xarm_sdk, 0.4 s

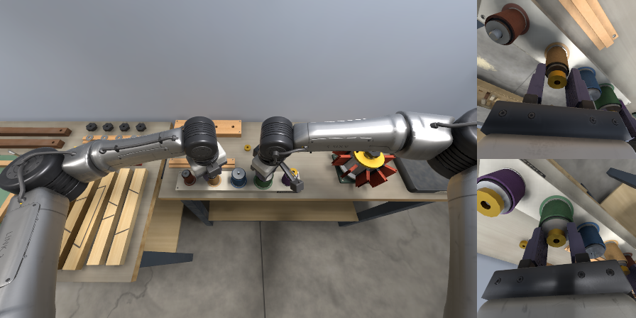R 456 -85 961, 0 0 -100, -71 70 0, 33. L 456 85 961, 0 0 -100, 52 -86 0, 33. Base. Head 0 61. Camera 226 0 1451, 49 0 -87, 0 -100 0
right.set_servo_cartesian([455.7, -85.3, 961.2, -179.8, -0.1, -134.8])
right.set_gripper_position(296)
left.set_servo_cartesian([455.7, 85.1, 961.4, -179.9, -0.1, 31.1])
left.set_gripper_position(297)
base.move(0.0, 0.0, 0.0)
head.move(0.0, 60.8)

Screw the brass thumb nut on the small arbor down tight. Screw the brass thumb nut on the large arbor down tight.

right.set_servo_cartesian([455.7, -85.2, 961.6, -179.8, -0.1, -110.3])
right.set_gripper_position(179)
left.set_servo_cartesian([455.5, 85.2, 960.9, -179.9, -0.1, 55.7])
left.set_gripper_position(180)
base.move(0.0, -0.1, 0.0)
